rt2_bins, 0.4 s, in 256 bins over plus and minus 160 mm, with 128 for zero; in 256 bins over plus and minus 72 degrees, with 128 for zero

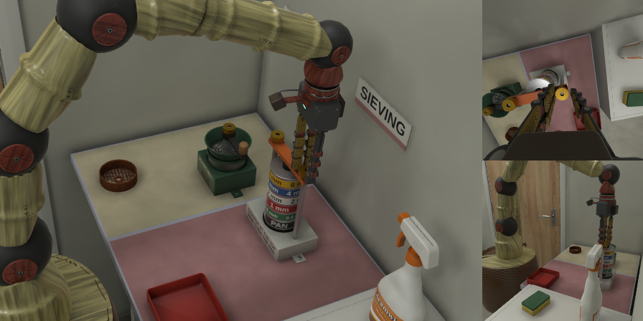R 600 -47 244, 0 0 -100, -28 -96 0, 36. Camera -75 -809 1088, 43 64 -64, 86 -51 7

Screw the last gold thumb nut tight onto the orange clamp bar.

0 128 128 128 128 128 214 186
